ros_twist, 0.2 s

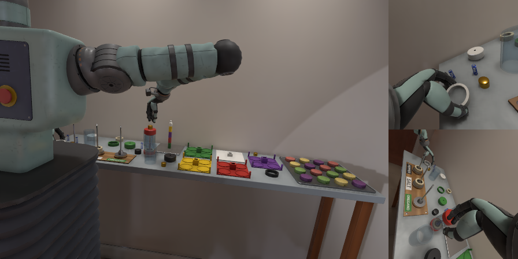R 369 -255 1046, 0 0 -100, 77 64 0, 16, tips 12 25 104, 20 54 105, 5 54 105. L 457 252 865, 7 -37 -93, -98 -17 0, 51, tips 13 -8 105, 20 -72 105, 6 -73 105. Base. Camera -522 -515 1244, 97 9 -24, 11 -99 8

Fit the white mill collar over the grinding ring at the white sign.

right_twist: {linear: {x: 0.002, y: 0.001, z: 0.000}, angular: {x: 0.00, y: 0.00, z: 0.00}}
right_gripper: {position: 0.016}
right_thumb: {thumb_x: 0.000, thumb_y: 0.000, thumb_z: 0.000}
right_index: {index_x: 0.000, index_y: 0.000, index_z: 0.000}
right_middle: {middle_x: 0.000, middle_y: 0.000, middle_z: 0.000}
left_twist: {linear: {x: -0.001, y: 0.000, z: 0.081}, angular: {x: 0.00, y: 0.00, z: 0.00}}
left_gripper: {position: 0.036}
left_thumb: {thumb_x: 0.000, thumb_y: 0.000, thumb_z: 0.000}
left_index: {index_x: 0.000, index_y: 0.000, index_z: 0.000}
left_middle: {middle_x: 0.000, middle_y: 0.000, middle_z: 0.000}
cmd_vel: {linear: {x: 0.000, y: 0.000}, angular: {z: 0.00}}
